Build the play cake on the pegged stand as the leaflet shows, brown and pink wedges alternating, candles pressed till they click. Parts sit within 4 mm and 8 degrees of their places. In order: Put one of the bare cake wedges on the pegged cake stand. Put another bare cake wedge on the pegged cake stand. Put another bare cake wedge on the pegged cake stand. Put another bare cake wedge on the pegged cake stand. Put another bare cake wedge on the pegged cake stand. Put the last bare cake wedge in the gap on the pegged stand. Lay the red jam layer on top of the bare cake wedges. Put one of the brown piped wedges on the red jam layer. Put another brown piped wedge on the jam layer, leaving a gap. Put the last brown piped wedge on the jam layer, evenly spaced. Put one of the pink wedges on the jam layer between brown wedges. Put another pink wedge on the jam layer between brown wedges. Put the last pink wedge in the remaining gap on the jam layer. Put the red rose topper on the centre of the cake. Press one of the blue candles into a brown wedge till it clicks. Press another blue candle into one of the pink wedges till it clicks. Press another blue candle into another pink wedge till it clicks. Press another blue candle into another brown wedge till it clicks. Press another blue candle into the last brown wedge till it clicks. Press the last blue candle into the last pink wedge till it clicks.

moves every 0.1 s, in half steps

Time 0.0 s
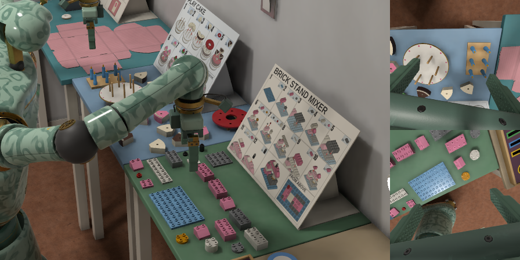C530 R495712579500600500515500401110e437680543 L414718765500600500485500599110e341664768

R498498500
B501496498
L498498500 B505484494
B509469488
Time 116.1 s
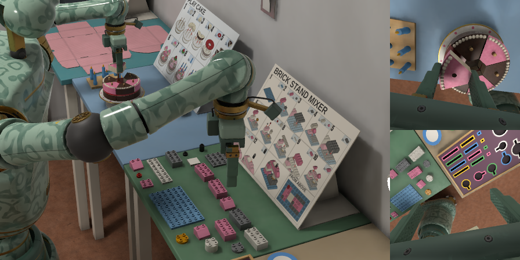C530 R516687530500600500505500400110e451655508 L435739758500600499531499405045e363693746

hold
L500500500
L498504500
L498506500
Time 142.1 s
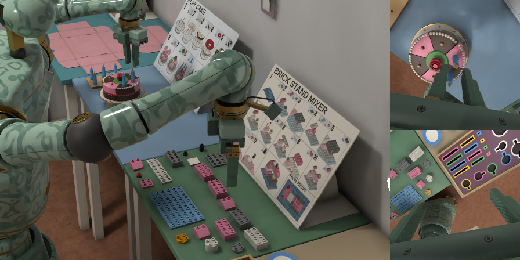C530 R516687530500600500505500400110e451656508 L448729746500600500580500439024e376688749

L470476532e479510494
L450492554e461522493
L430500573e446528488
L419504584e444528485
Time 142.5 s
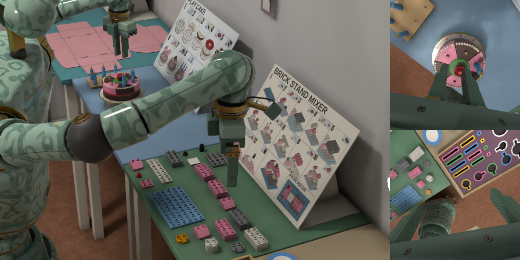C530 R516687530500600500505500400110e451656508 L437727759500600500580500440024e369692748

L414518589e446530482
L412534591e451538480
L414560591500500500500e461550478
L416580589e471558477
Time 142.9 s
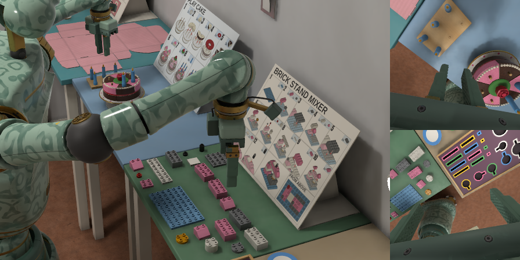C530 R516687530500600500505500400110e451656508 L421734776500600499580499440024e359700744

L425584579e483560478
L437574566e496552482
L459552543e501536488
L477528523
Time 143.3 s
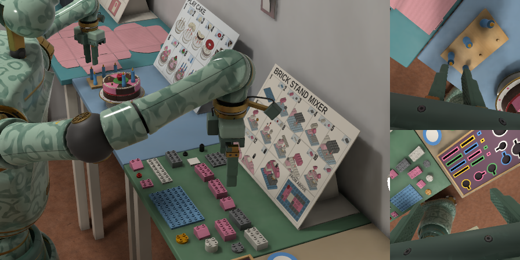C530 R516687530500600500505500400110e451656508 L407749790500600499580499440024e357710740

L491510509
hold
hold
hold
L500508500
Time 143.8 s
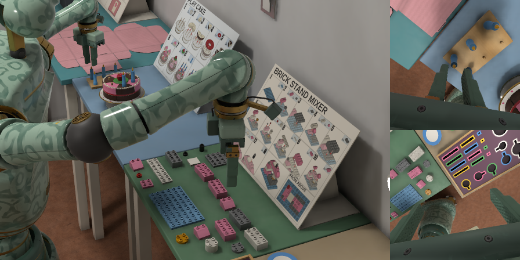C530 R516687530500600500505500400110e451656508 L407750791500600500580500440024e357711740

L498520502e498502498
L498532502e496504497
L498538500e498508496
L498540500
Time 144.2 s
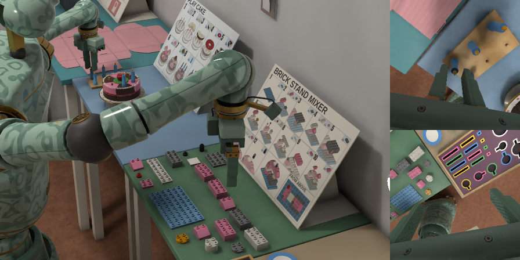C530 R516687530500600500505500400110e451656508 L406756791500600500580500440024e357712739

L498534500
L500520500
L500508500500500500477
L500500500
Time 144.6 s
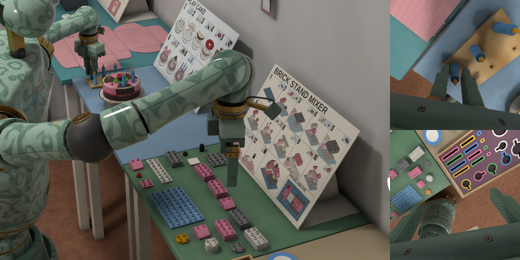C530 R516687530500600500505500400110e451656508 L406761791500600500580500440012e357714738

hold
hold
L498488498
L498474498
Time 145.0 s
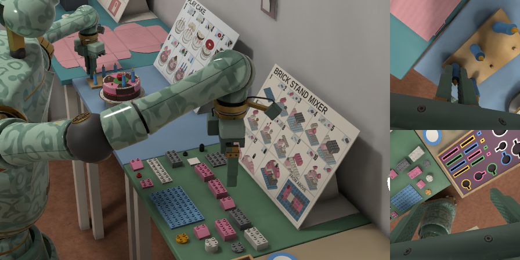C530 R516687530500600500505500400110e451656508 L406760791500600500580500440011e357713739

L500446498
L503420492e495466511
L515402470e491460509
L526398447500500500500
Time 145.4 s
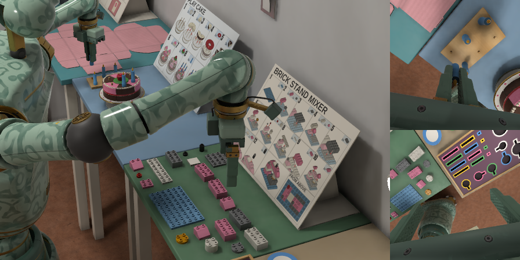C530 R516687530500600500505500400110e451656508 L408745788500600500580500440011e355707740

L539408419
L548426398e491446509
L555454387e501464510
L557478384e511474507
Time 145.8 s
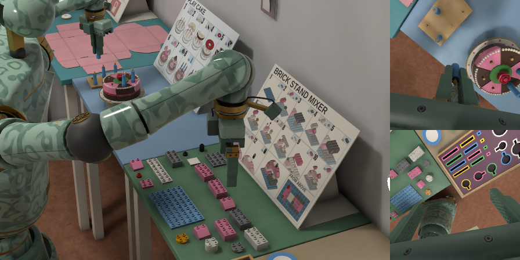C530 R516687530500600500505500400110e451656508 L419730766500600501580501439011e353697742

L557494384e522478512
L553500389
L547502406498500500500
L536508427
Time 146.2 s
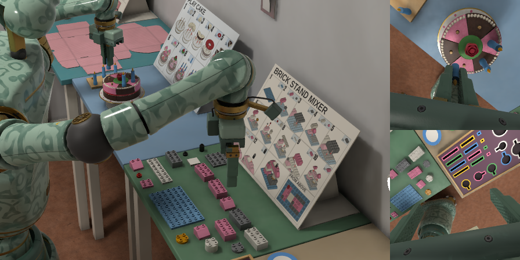C530 R516687530500600500505500400110e451656508 L430730745500600501580501439011e358692744

L521522455
L510532479
L503528494
L500518498e500514500
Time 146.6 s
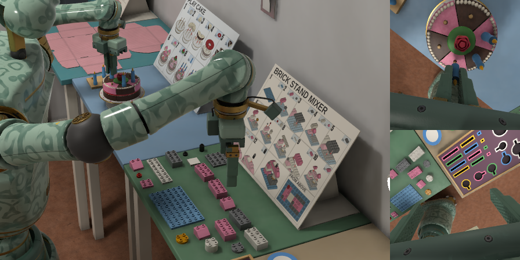C530 R516687530500600500505500400110e451656508 L432736740500600500580500439011e360692745

Le498510498
hold
hold
L500500500
hold
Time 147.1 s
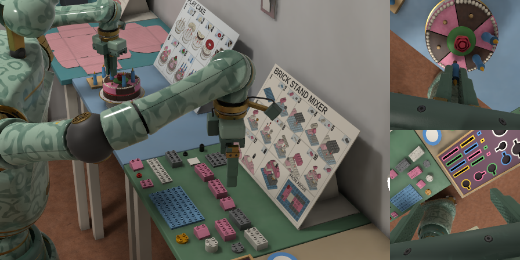C530 R516687530500600500505500400110e451656508 L432737740500600500580500439011e360693745

L498504500
L498506502
L500508502
L500510500
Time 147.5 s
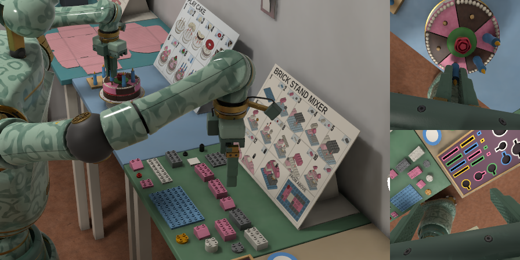C530 R516687530500600500505500400110e451656508 L432738741500600500580500439011e359693745

L500512498
L498510500
L498510500
L498510500
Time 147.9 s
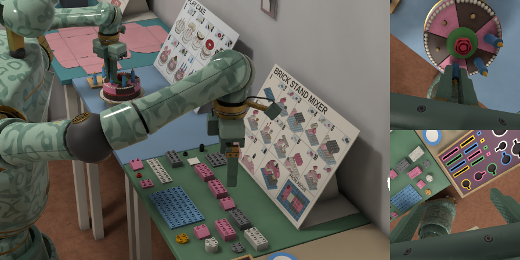C530 R515687530500600500505500400110e451656508 L431740740500600500580500439011e359694745

L500514500
L500512500
L500510500
L500510500
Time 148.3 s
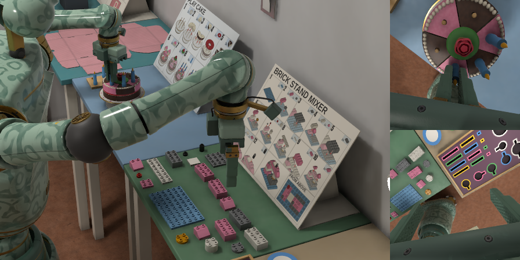C530 R515687530500600500505500400110e451656508 L431742740500600500580500439011e359694745

L500508502
L500504502500500500513
L500502502
hold
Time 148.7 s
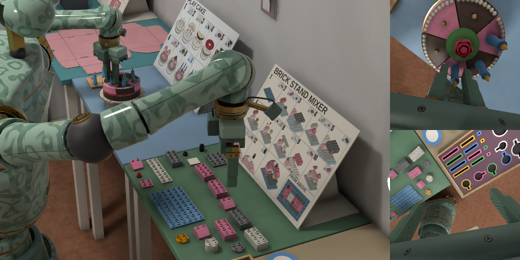C530 R516687530500600500505500400110e451656508 L432743741500600500580501439024e359694745

hold
hold
hold
L500490500
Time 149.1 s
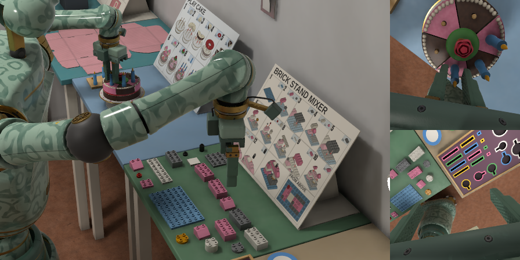C530 R516687530500600500505500400110e451656508 L432742741500600500580500439024e359694745

L498476500
L498452500e504492500
Re500502500 L498434500e509490505
L498436504
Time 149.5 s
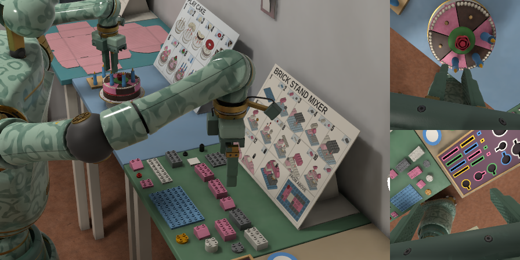C530 R516687530500600500505500400110e451656508 L431732741500600500580500439024e360692745

L500452514
L497472541
L494490569
L491500596e500508500
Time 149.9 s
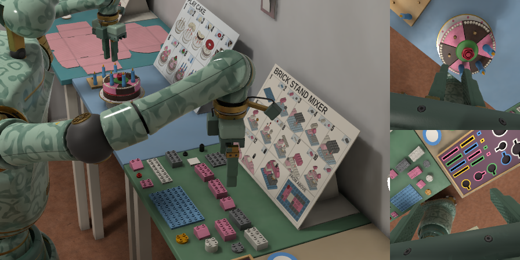C530 R516687530500600500505500400110e451656508 L431727751500600500580500439024e360691745

Re496494500 L491504612e511516505
L490518620
L490536622
L490560622
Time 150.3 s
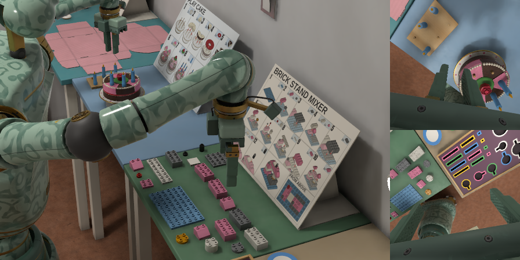C530 R516687530500600500505500400110e451655508 L429732776500600499580500439024e364693746

L492578620502500500500
L493582608
L493572592e543498507
L493546561e531500504
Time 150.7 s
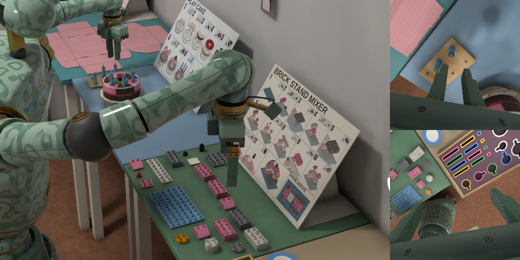C530 R516687530500600500505500400110e451655508 L427748797499600498580500440024e373693748

L496522533
L497508512
hold
L500500502
hold
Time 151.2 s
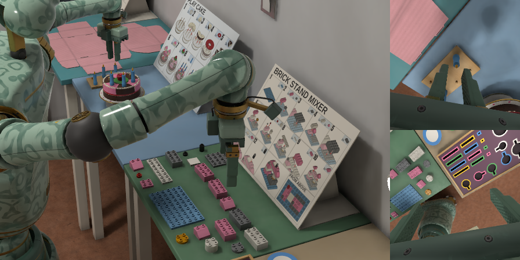C530 R516687530500600500505500400110e451655508 L427750800500600500580500439024e375693749

hold
L500510498
L500522498
L502534498
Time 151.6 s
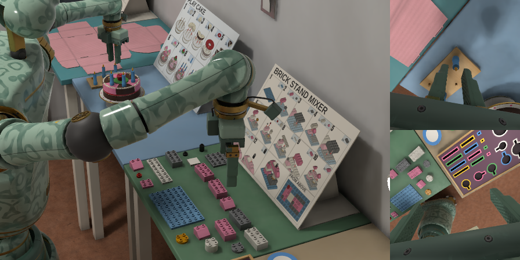C530 R516687530500600500505500400110e451655508 L427753799500600500580500439024e375693749

L502540498
L500542498
L498536498
L498520500
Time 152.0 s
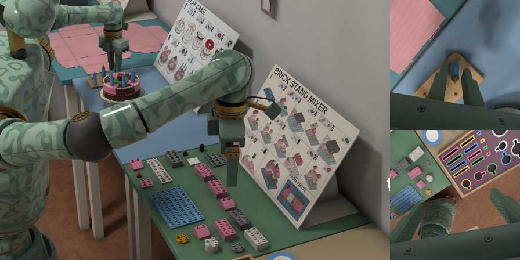C530 R516687530500600500505500400110e451655508 L428761799499600500580500439024e377692749

L500506500500500498477
hold
hold
hold
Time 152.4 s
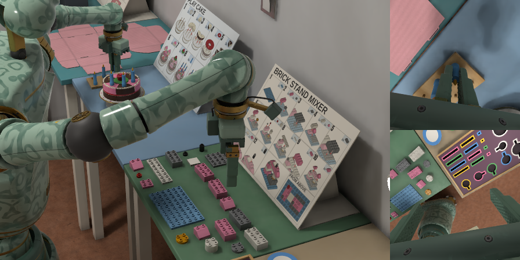C530 R516687530500600500505500400110e451655508 L428761799500600500579500439011e377692749

L498488500
L498474498
L500448496
L503422490
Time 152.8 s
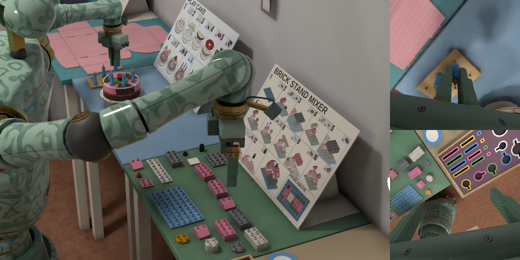C530 R516687530500600500505500400110e451655508 L428754799501600500580500439011e375693749

L512406468
L521404443
L534422415
L542446396
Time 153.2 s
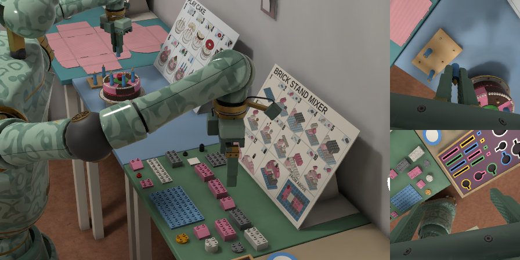C530 R516687530500600500505500400110e451655508 L434736785501600501580500439011e371692748

L547472386e498498498
L547490384e506498501
L543504392e512496503
L535512409
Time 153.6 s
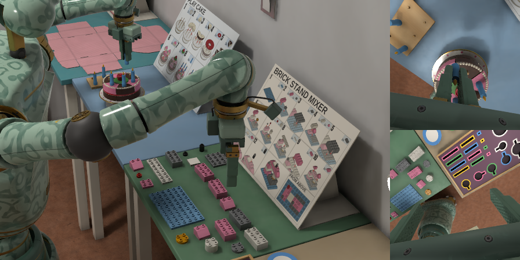C530 R516687530500600500505500400110e451655508 L443735763500600501580500439011e371691748

L523512439
L512508466
L504504485
L502502496500500500500
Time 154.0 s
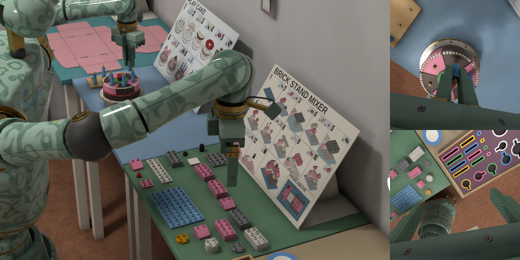C530 R516687530500600500505500400110e451655508 L445736756500600500580500439011e373690748

hold
hold
hold
L498504498
L498508498
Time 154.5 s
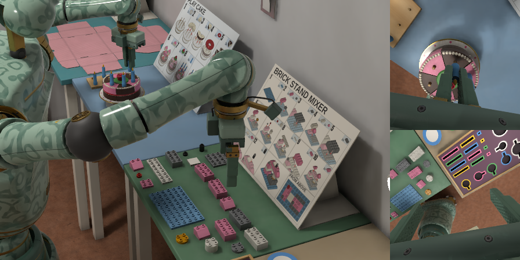C530 R516687530500600500505500400110e451655508 L445737756500600500580500439011e373690748

L500508500
L500508500
L498508500
L498508500
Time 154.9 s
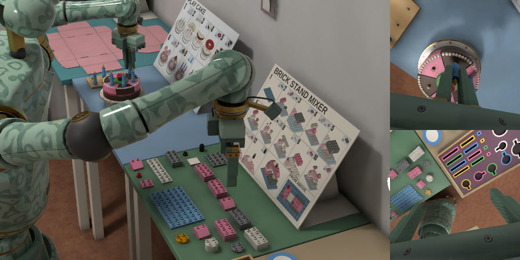C530 R516687530500600500505500400110e451655508 L445739756500600500579500439011e373690748

L500508500
L500510500
L500510498
L498512500
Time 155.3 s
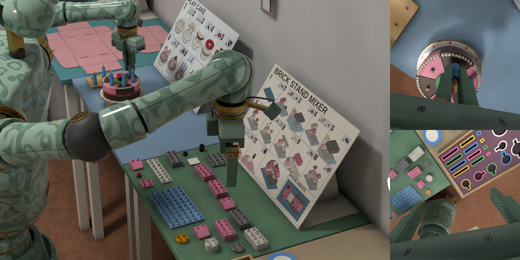C530 R515687530500600500505500400110e451655508 L445741756500600500580500439011e373690748

L500512502
L500508500
L500510500
L500512500
L500508500
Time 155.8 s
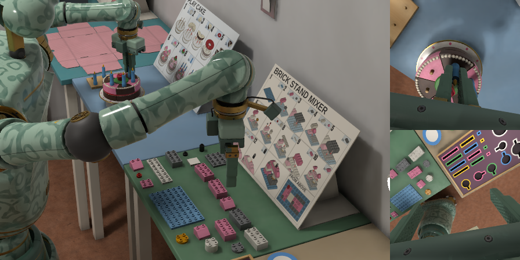C530 R515687530500600500505500400110e451655508 L445742756500600500579500439011e373690748

L500504502500500500513
hold
L500498500
L498496498
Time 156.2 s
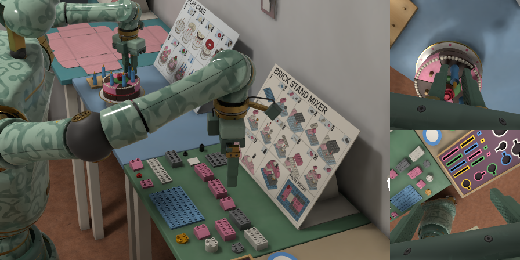C530 R516687530500600500505500400110e451655508 L446743756500600500579500439024e373690748

hold
hold
L500490500
L498476500
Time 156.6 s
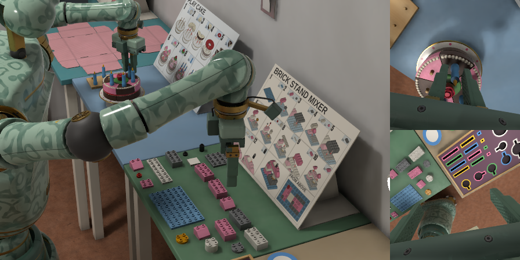C530 R516687530500600500505500400110e451655508 L446741756500600500579500439024e373690748

L498452500
L498434500
L497438504
L490456513e504500498
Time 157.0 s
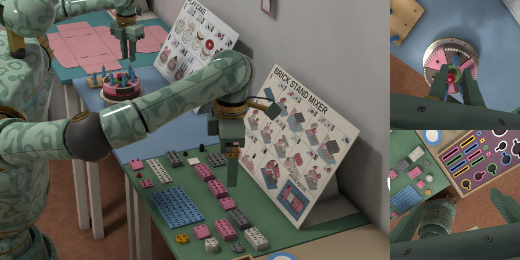C530 R516687530500600500505500400110e451655508 L445729757500600500579500439024e373689749

L474478535e490510497
L457496560e475516493
L441514580e467518492
L431532593e467524490
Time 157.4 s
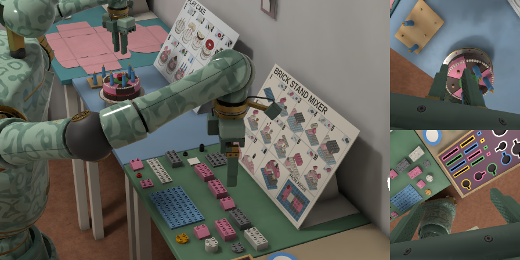C530 R516687530500600500505500400110e451655508 L437729768500600500580500439024e369692748

L427558599
L429578597500500500500
L434582588
L444572573e493528493
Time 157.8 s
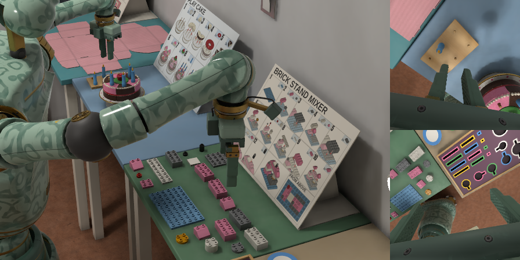C530 R516687530500600500505500400110e451655508 L422743788500600499580499439024e364697746

L464550549
L481528526
L493510511
hold
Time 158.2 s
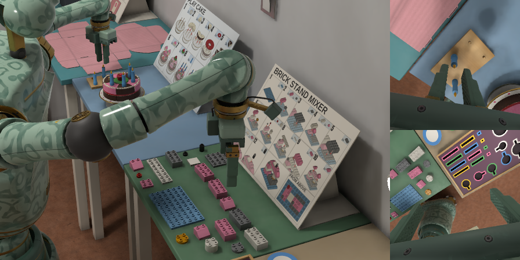C530 R516687530500600500505500400110e451655508 L417750795500600499580500439024e364700745

hold
L498508500
L498520500
L498532500
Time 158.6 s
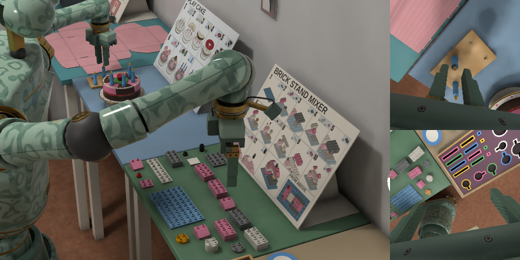C530 R516687530500600500505500400110e451655508 L417753795500600500580500439024e364700745

L500540500
L498540500
L500534500e502512498
L500520500e502512498
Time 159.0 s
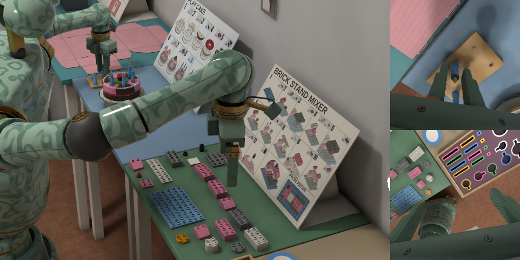C530 R516687530500600500505500400110e451655508 L417761795500600500580500439024e364702745

L500508500500502500477
hold
L498498500
hold
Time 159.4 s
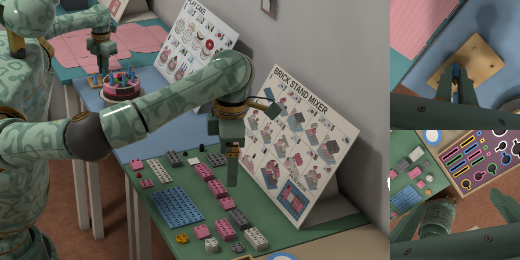C530 R516687530500600500505500400110e451655508 L417761795500600500579500439011e365703745

hold
L500498498
hold
L500496500
L498490500
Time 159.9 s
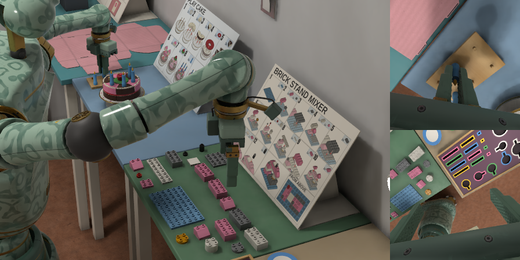C530 R516687530500600500505500400110e451655508 L417761795500600500579500439011e365703745

L498476500
L500448496
L501422490
L506404469500500500500e488484499
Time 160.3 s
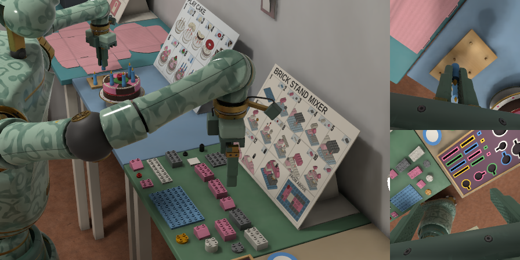C530 R516687530500600500505500400110e451655508 L417751794500600500579500439011e363700745

L513400442e484484498
L520410413e477480497
L525428390e478472499
L530458380e482480498
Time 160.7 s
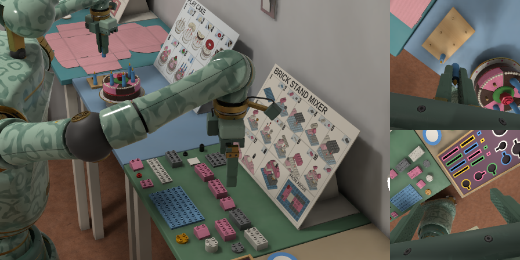C530 R516687530500600500505500400110e451655508 L421733778501600501579500439011e358696744

L530488380
L525516390
L521528405498498500500
L514526436e502508502
